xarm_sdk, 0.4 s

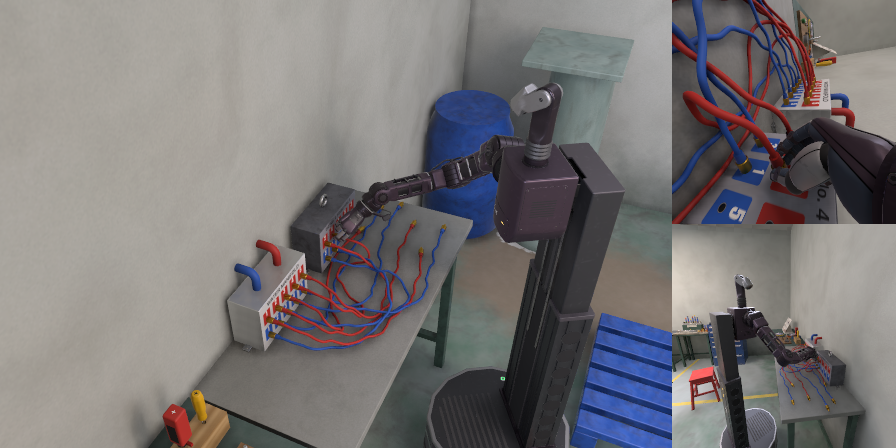R 539 -326 112, 53 -34 -78, 55 83 1, 10, tips 12 29 104, 20 50 105, 5 53 105, -8 36 47, -19 35 43. Base. Camera 683 1366 1508, -6 -78 -62, -99 10 -3
arm.set_servo_cartesian([538.5, -325.9, 111.5, 179.3, 39.1, 146.1])
arm.set_gripper_position(106)
arm.move_thumb(12.1, 29.0, 104.0)
arm.move_index(20.5, 50.1, 105.1)
arm.move_middle(4.9, 53.1, 105.1)
arm.move_ring(-8.4, 35.9, 47.3)
arm.move_little(-18.6, 34.8, 42.7)
base.move(0.0, 0.0, 0.0)

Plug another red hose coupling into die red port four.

arm.set_servo_cartesian([551.0, -342.4, 114.8, 179.1, 41.8, 145.6])
arm.set_gripper_position(6)
arm.move_thumb(21.0, 75.1, 68.0)
arm.move_index(15.4, 23.8, 90.4)
arm.move_middle(4.1, 27.2, 88.3)
arm.move_ring(-8.5, 35.4, 46.7)
arm.move_little(-18.4, 34.8, 42.4)
base.move(-0.1, 0.1, 0.0)
